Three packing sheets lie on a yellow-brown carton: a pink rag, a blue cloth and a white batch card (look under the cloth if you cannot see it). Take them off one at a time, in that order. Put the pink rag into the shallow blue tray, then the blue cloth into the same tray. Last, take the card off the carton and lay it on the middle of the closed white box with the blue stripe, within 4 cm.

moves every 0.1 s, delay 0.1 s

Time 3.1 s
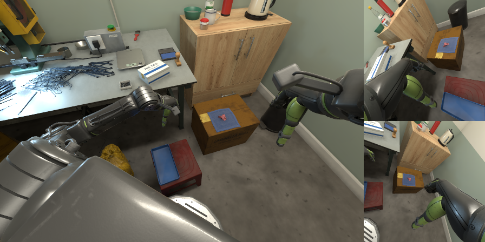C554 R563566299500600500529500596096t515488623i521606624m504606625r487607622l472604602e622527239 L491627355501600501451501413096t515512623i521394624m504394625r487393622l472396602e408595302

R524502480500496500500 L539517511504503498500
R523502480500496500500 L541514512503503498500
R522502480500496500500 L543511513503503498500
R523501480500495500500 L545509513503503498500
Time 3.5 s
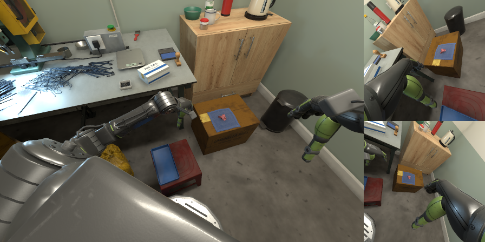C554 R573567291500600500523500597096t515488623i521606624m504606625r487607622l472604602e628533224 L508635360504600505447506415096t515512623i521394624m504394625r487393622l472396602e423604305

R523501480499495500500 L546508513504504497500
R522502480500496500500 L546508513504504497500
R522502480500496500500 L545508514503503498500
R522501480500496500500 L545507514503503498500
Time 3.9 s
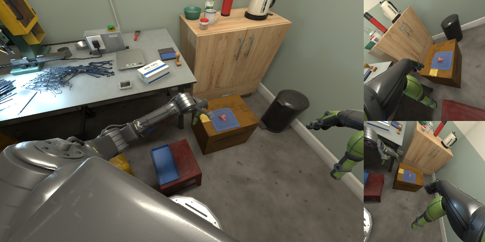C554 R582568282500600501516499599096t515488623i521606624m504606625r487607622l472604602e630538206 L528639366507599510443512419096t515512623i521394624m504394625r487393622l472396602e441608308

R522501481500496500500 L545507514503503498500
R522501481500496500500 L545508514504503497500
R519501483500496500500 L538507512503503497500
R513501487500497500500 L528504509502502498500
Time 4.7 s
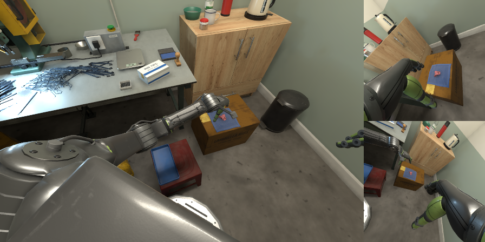C553 R593576276500600500507500600096t515488623i521606624m504606625r487607622l472604602e625549186 L551650378511598515439518423096t515512623i521394624m504394625r487393622l472396602e464611314

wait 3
R498498500 L498498500
hold
hold
L499499500
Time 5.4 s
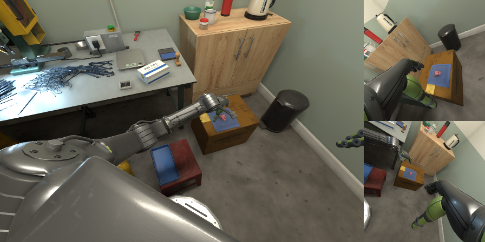C553 R593575276500600500507500600096t515488623i521606624m504606625r487607622l472604602e625549186 L550650378511598515439519423096t515512623i521394624m504394625r487393622l472396602e464612314

Lt507496501i500497499m500499500
Lt537473501i501491496m500491499r500496499
Lt557443487i503475486m500478495r499487495l497496497
Lt549419467i505470479m500462483r497472485l494491493
Lt509414453i504473478m500465479r496470480l490484486
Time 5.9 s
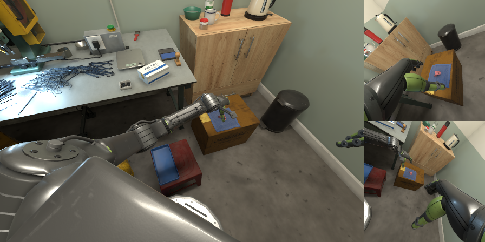C553 R593575276500600500507500600096t515488623i521606624m504606625r487607622l472604602e625549186 L550650378511598515440519423081t565473619i523378616m504377622r487384618l470394602e464612314

Lt485440464l491484485
Lm500491491r498490491l494490489
Lt488488493i501495494r499495495l497495494
Lt493495498i501496496l498497496
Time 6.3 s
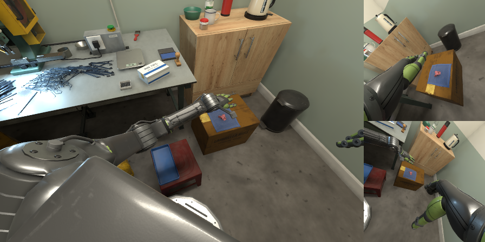C553 R593575276500600500507500600096t515488623i521606624m504606625r487607622l472604602e625549186 L550649378511598515440519423031t561400576i526361602m504348603r483357599l461380589e464612314

R499500499 L499500500l499497497
R499503499e500503499 L499504500i501497496e499504501
R499508500e500509500 L499508499i500497496l500497496e499509501
R499512500e500514501 L499513499i500499499l500498498e499514501
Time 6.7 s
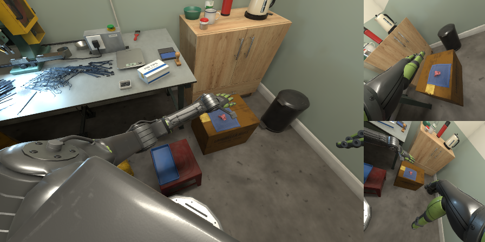C553 R593576276500600500507500600096t515488623i521606624m504606625r487607622l472604602e625549186 L550650378511598515439519423029t556396575i527357597m504347602r483355597l460377586e464611314

R498517500e500518501 L499517500l500500499e500518500
R498521499e500521500 L499521500e500521500
R499524499e500522499 L499524499i500499499l500499499e501522499
R499523500e500521499 L499523500l500498498e501521499
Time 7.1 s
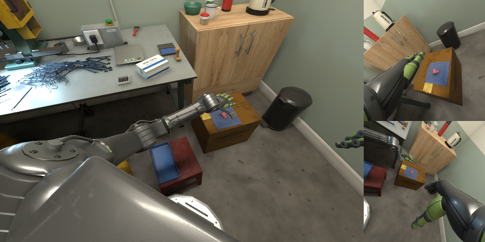C553 R593575276500600500506500600096t515488623i521606624m504606625r487607622l472604602e626547187 L549649378511598515440519422030t556396575i527356597m504347602r483355597l461378587e463609314

R499521500e500520499 L499522500e501521499
R499520500e500520500 L500520500l499499498e500521500
R499520499e500521500 L500520500e500521500
R499520500e500521500 L499520500e500521500
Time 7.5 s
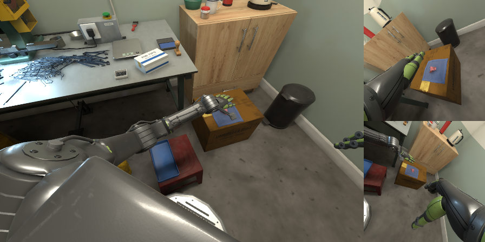C553 R597575277500600500506500600096t515488623i521606624m504606625r487607622l472604602e630546187 L553649379511598515440519422030t556396575i527355595m504347602r483355597l460377585e467608315

R499519500e500520500 L499519500l500499499e500521500
R499519500e500521500 L499519500l500499499e500521500
R499519499e500521501 L499518500e500520500
R499519500e500520500 L500518500l500499498e500519500
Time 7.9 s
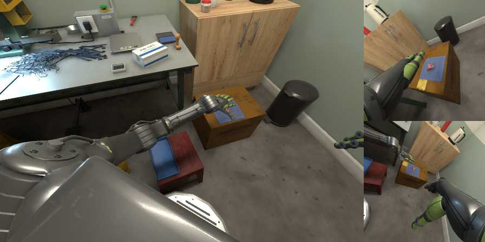C554 R594577275500600500506500600096t515488623i521606624m504606625r487607622l472604602e626548185 L550651377511598515440519422030t556396575i527355595m504347602r483355597l460377585e464611312

R499518500e500519500 L500518500e500520500
R499519500e500520500 L500520500e500521500
R499521500e500521500 L499521500l500499499e500521500
R499520500e500521500 L499520500e500521500
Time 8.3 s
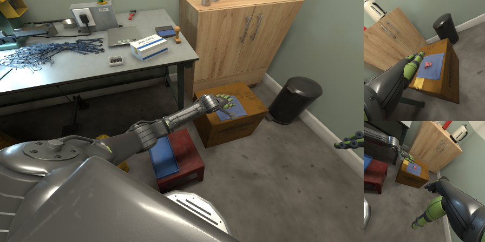C552 R596575277500600500506500600096t515488623i521606624m504606625r487607622l472604602e628546187 L553650380511598515440519423030t556396575i527355595m504347602r483355597l460378587e467609316

R499519500e500521500 L499520500l500498498e500521500
R499519500e500521500 L499520500l500499498e500521500
R499520500e500521500 L499520500e500521500
R499520500e500521500 L500519500e500521500
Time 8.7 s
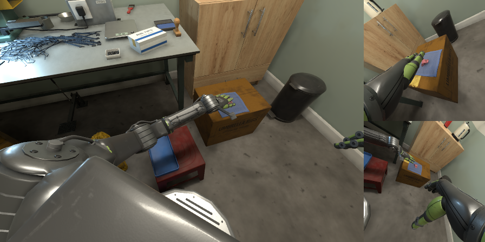C553 R593576276500600500506500600096t515488623i521606624m504606625r487607622l472604602e625547186 L550651379511598515440519423030t556396575i527355595m504347602r483355597l461377586e464610315

R499519500e500521500 L500519500l499499498e500521500
R499520500e500521500 L500520500e500521500
R499520500e500521500 L499521500e500521500
R499519500e500521500 L499520500l500498498e500521500
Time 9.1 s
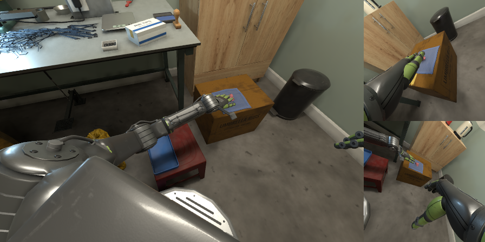C553 R595576275500600500506500600096t515488623i521606624m504606625r487607622l472604602e627547185 L551650377511598515440519422030t556396575i527355595m504347602r483355597l460379587e465610313

R499518500e500520501 L499518500e500520500
R499516500e500519501 L500515500l500498497e500519501
R499511500e501516502 L500511500e500516502
R500506500e500510501 L500507500e500510501
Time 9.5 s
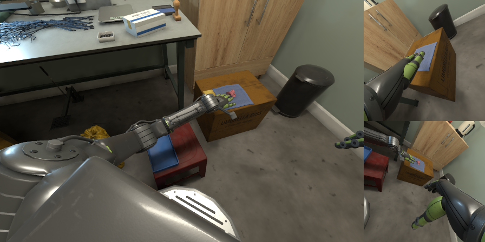C553 R599576271500600500507500600096t515488623i521606624m504606625r487607622l472604602e630548181 L556650374511598515439519423030t556396575i527355595m504347602r483355597l460378586e470610310

hold
Ll499498498
R499500500
Ll499498497
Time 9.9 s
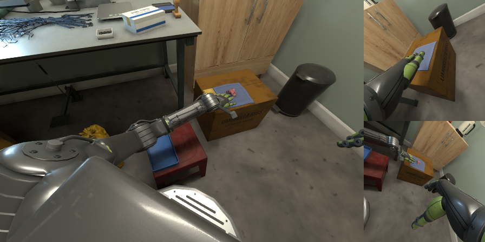C552 R591572281500600500506500600096t515488623i521606624m504606625r487607622l472604602e624545192 L548646383511598515440519422030t556396575i527355595m504347602r483355597l460378586e462608319

Ll500498498
L500502500l500500499
L504508504l500501501
L508515508
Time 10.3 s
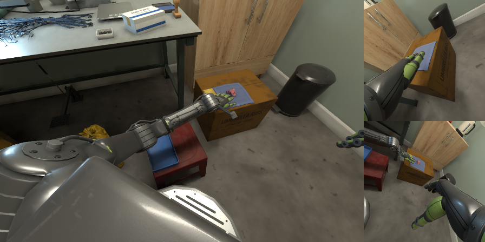C552 R591572281500600500506500600096t515488623i521606624m504606625r487607622l472604602e624545192 L548647383511598515440519422030t556396575i527355595m504347602r483355597l460377585e462608319

L513522512
L516527515
L516527515
L513523513
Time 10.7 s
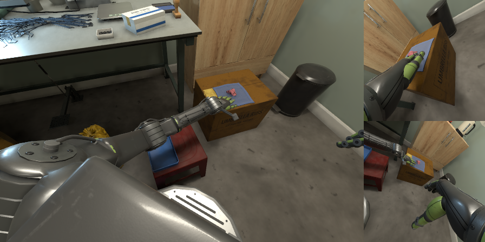C552 R591572281500600500506500600096t515488623i521606624m504606625r487607622l472604602e624545192 L554657389511598514440518422030t556396575i527355595m504347602r483355597l460377585e470605319

L508516508
L503508504
hold
L500500501
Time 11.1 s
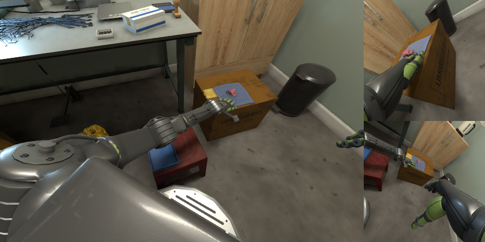C552 R591572281500600500506500600096t515488623i521606624m504606625r487607622l472604602e624545192 L556663392511598515440518422030t556396575i527355595m504347602r483355597l460377585e479601319

hold
L500499500
L500499500
L499502500
L499504499
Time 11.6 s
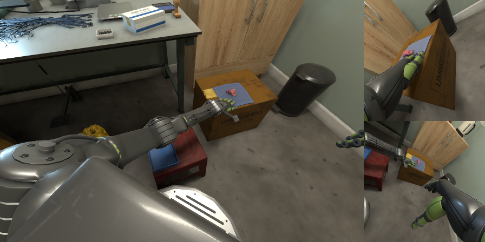C552 R591572281500600500506500600096t515488623i521606624m504606625r487607622l472604602e624545192 L557663392511598515440519422030t556396575i527355595m504347602r483355597l460377585e480601319

L499505499500501500500
L499505499
L499505499m501500501
L499506499
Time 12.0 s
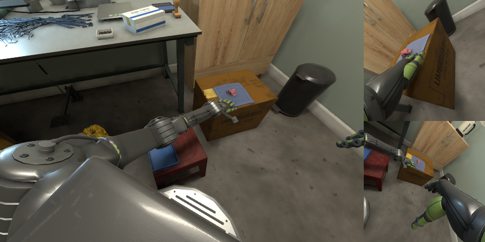C552 R591572281500600500506500600096t515488623i521606624m504606625r487607622l472604602e624545192 L556665392511598515440519423031t556396575i527355595m504346601r483355597l460377585e481601319

L499506499m501502503
L500498500
Lm501503504r499502502
L499499500m501503504
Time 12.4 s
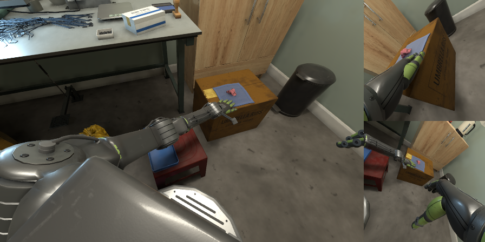C552 R591572281500600500506500600096t515488623i521606624m504606625r487607622l472604602e624545192 L557666392512598516440520423032t556396575i527355595m504344599r483354596l460377585e481601319

hold
Lm501502502
hold
L497501498
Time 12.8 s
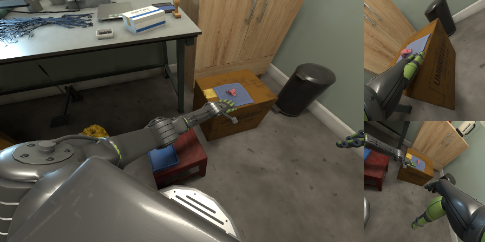C552 R591572281500600500506500600096t515488623i521606624m504606625r487607622l472604602e624545192 L557666392512598516440520423031t556396575i527355595m504346601r482355598l460377585e481601319

L492501494m500501500
L486502491m500502500
L481502487m500501499
L478502485m500500497
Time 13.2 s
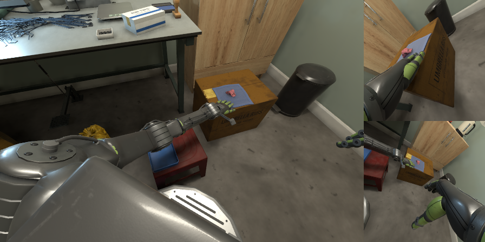C552 R591572281500600500506500600096t515488623i521606624m504606625r487607622l472604602e624545192 L553666389512598516440520423031t556396575i527355595m505346601r482356598l460377585e476604318

L477501484m500502500
L477500484m499502502r501500500
L477500484m499501501
L477501485m499500501
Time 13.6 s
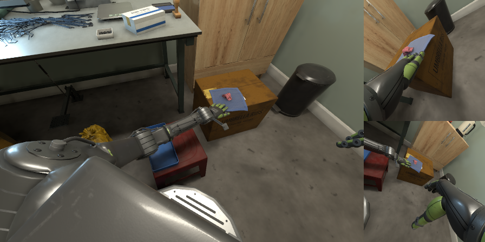C552 R591572281500600500506500600096t515488623i521606624m504606625r487607622l472604602e624545192 L544666382511598516439519423031t556396575i527355595m505346599r482355597l460377585e463612314

L478501485499499500500m500501502
L480500486m500502503
L484500489499500500500m500503505
L488499493m499504506
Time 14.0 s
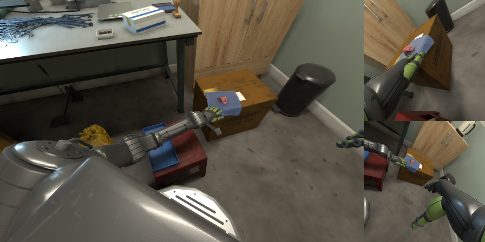C552 R591572281500600500506500600096t515488623i521606624m504606625r487607622l472604602e624545192 L535666376512598516440519422031t556396575i527355595m505346599r483355597l460377585e452616309

L494493496
L499485500m499504505
L503473505
L505464509m500498498e500489516
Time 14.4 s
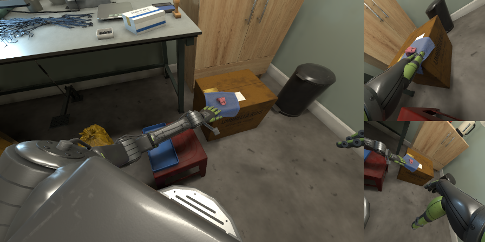C552 R591572281500600500506500600096t515488623i521606624m504606625r487607622l472604602e624545192 L533662375512598515440519422029t556396575i527355595m504349605r483355597l460377585e448616309

L505463511
L505468511m501498497
L505477508
L504486505m500499499
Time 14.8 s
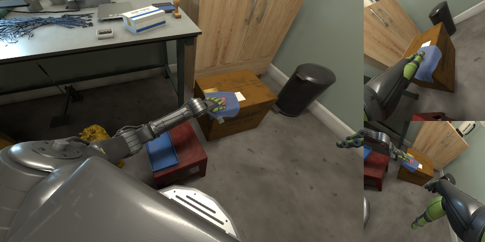C552 R591572281500600500506500600096t515488623i521606624m504606625r487607622l472604602e624545192 L535647379511598515440519422030t556396575i527355595m504347603r483355597l460377585e449612315

hold
L500498501
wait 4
L500500501
hold
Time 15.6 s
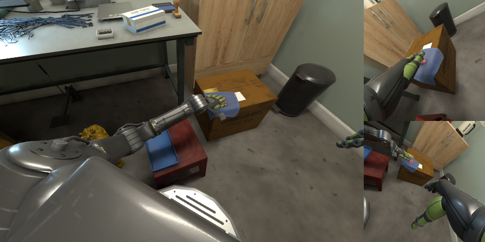C552 R591572281500600500506500600096t515488623i521606624m504606625r487607622l472604602e624545192 L536645380512598515440519422031t556396575i527355595m504346602r483355597l460377585e450611317

L500500500
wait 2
Li500502502
Lt507505502i499505505m500504504
Lt521527516i494514514m499530520r500517514l501504504
Lt517556535i491523520m500582516r503562522l504531518
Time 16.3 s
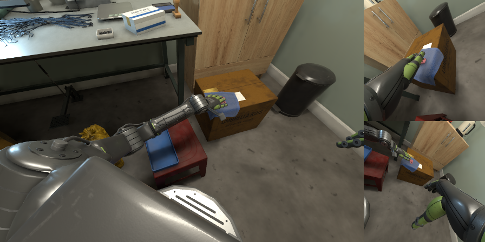C552 R591572281500600500506500600096t515488623i521606624m504606625r487607622l472604602e624545192 L536645380512598515440519422030t557397575i526357598m504347603r483355597l460377585e450611317

Lt489581544i491531521m502600476r506595493l514570508
Lt443589533i494522513m503572454r507581458l517575475
Lt444563515i497515507r504539449l510549459
Lt467529501i499506502l507513468
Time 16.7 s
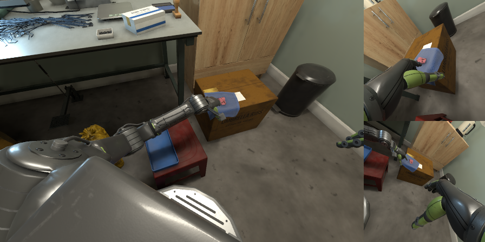C552 R591572281500600500506500600096t515488623i521606624m504606625r487607622l472604602e624545192 L536645380511598515440519422043t554479623i516389621m505453592r489452596l471448593e450611317

Lt489512497m500501494r500500491l504501490
Lt494498499i500504501m500500496r500500497l501499495
L502499503499498498500t495494500i500511502r500500499l501499497
L504498507498495495500
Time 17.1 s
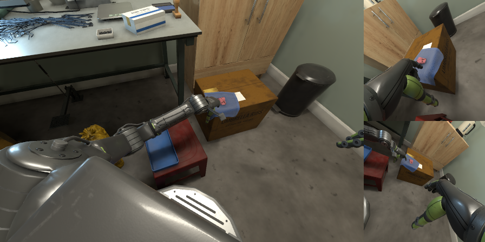C552 R591572281500600500506500600096t515488623i521606624m504606625r487607622l472604602e624545192 L536645380511598515440519422068t518510624i515396624m506457575r490460567l479462562e450611317

L506497512497492491500t499494500i500507500
L508497515496490489500t499493501i500506501m500500499r500500499
L510497516495489488500t500497500i500501500r501500500
L510497516495489487500r500500501
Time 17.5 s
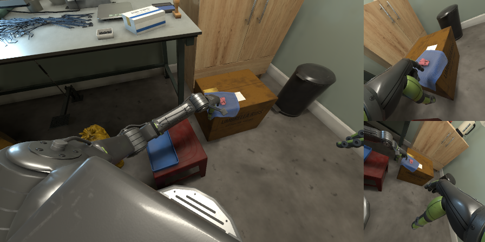C552 R591572281500600500506500600096t515488623i521606624m504606625r487607622l472604602e624545192 L539644384522597512451522416053t515500624i515407625m506457574r490460566l479461560e454611316

L509497516495489487500r500500501
L509497516496489487500m500500501
L509497516496489487500
L510497516495489487500
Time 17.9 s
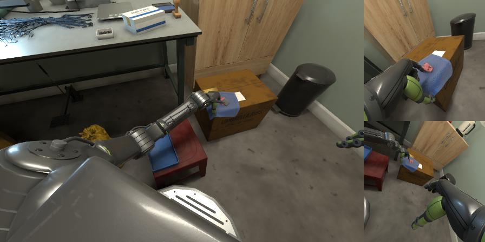C552 R591572281500600500506500600096t515488623i521606624m504606625r487607622l472604602e624545192 L544643391538592510470523407052t515499624i515407625m506457574r490460567l479461560e460612315

L510496516495488488500
L510496516496488488500
L509497516496489488500
L509497516496489487500
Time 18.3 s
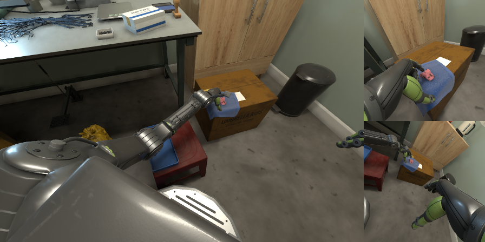C552 R591572281500600500506500600096t515488623i521606624m504606625r487607622l472604602e624545192 L549642398553584512490520402052t515499624i515407625m506457575r490460567l479461560e468611314

L510497515495488487500
L510498514495488488500
L508497512497491490500
L506498509498494493500e508493504
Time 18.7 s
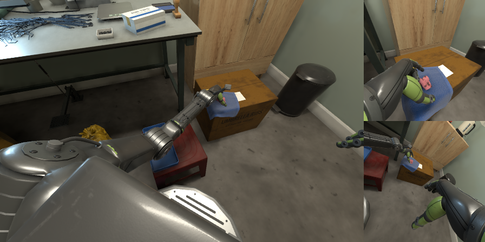C552 R591572281500600500506500600096t515488623i521606624m504606625r487607622l472604602e624545192 L554640405566574516510513401052t515499624i515407625m506457575r490460567l479461560e477608313

L503498505499496496500e503495504
L500499502e501498501
hold
hold
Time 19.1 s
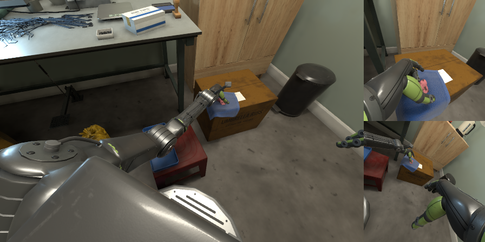C552 R591572281500600500506500600096t515488623i521606624m504606625r487607622l472604602e624545192 L556640408570569519517510402052t515499624i515407625m506457575r490460567l479461560e479606314

L500506501
L501513502
L502519504e504491509
L502522504499500500500e505487512
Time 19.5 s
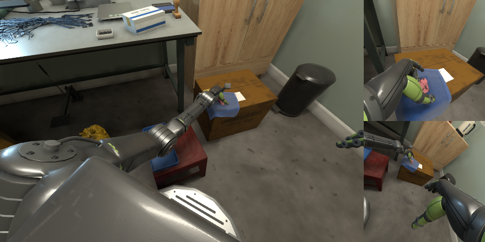C552 R591572281500600500506500600096t515488623i521606624m504606625r487607622l472604602e624545192 L556643408570569519517510402052t515499624i515407625m506457575r490460567l479461560e480605315

L500521503e506488509
L500516501500500500500e506491506
L500511500e505493504
L500506500e504494503
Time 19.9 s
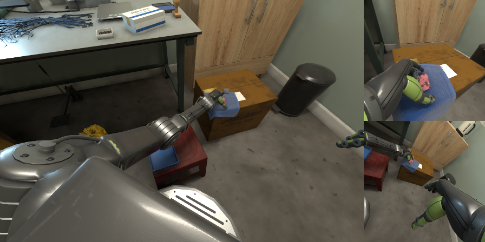C552 R591572281500600500506500600096t515488623i521606624m504606625r487607622l472604602e624545192 L556652409570569518517509402052t515499624i515407625m506457575r490460567l479461560e482600319

hold
L499500500
hold
Lt499494500i500505500
hold
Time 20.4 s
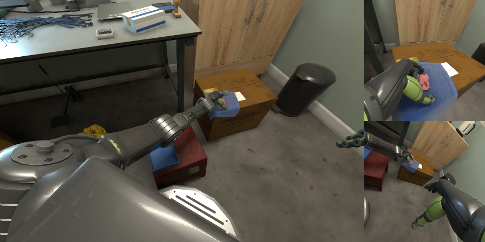C552 R591572281500600500506500600096t515488623i521606624m504606625r487607622l472604602e624545192 L556654410570569519517509402052t516499624i515407625m506457575r490460567l479461560e483598320

Lt499494500i500505500
Lt500495500i500505500
Lt500495500i500505500
Lt500495500i500505500
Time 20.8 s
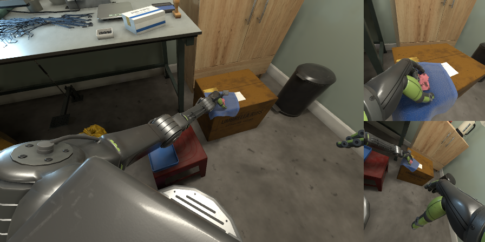C552 R591572281500600500506500600096t515488623i521606624m504606625r487607622l472604602e624545192 L556654409569569519517509402043t515493624i515413625m506457575r490460567l479461560e483599320

Lt500496500i500505500
Lt500496500i500505500
Li500505500
Lt500496500i500505500
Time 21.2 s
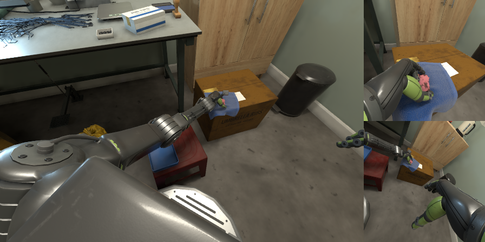C552 R591572281500600500506500600096t515488623i521606624m504606625r487607622l472604602e624545192 L556654409569570519517509402035t516488624i515420625m506457575r490460567l479461560e483599320

Li500505500
Lt499496500i500505500
Lt500496500i500505500
Lt500496500i500505500
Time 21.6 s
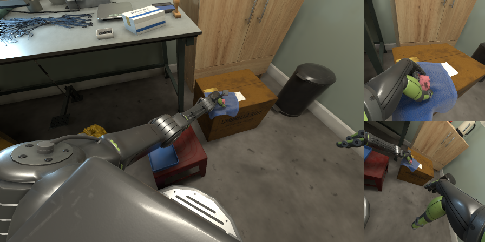C552 R591572281500600500506500600096t515488623i521606624m504606625r487607622l472604602e624545192 L556654410569570519517509402028t516485624i515426626m506457575r490460567l479461560e483599320

Lt500496500i500505500
Lt500496500i500505500
Lt500495500i500506500
Lt499495500i500506500
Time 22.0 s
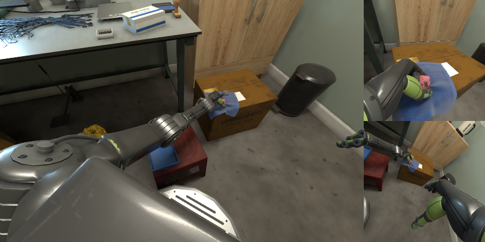C552 R591572281500600500506500600096t515488623i521606624m504606625r487607622l472604602e624545192 L556654410569570519517509402021t516480624i515432626m506457575r490460567l479461560e483599320

Lt499495500i500506500
Lt499495500i500506500
Lt500495500i501506500
Lt500495500i501506500
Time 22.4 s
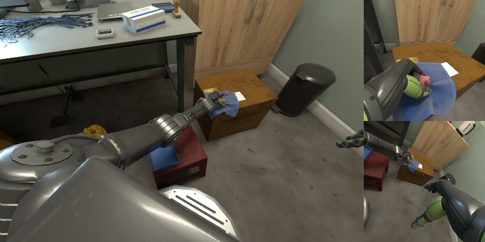C552 R591572281500600500506500600096t515488623i521606624m504606625r487607622l472604602e624545192 L556654410569570519517509402012t515475625i515439626m506457575r490460567l479461560e483599320

Lt500494500i501506500
Lt500494500i501506500
Lt500494500i501507499
Lt500494499i501507498
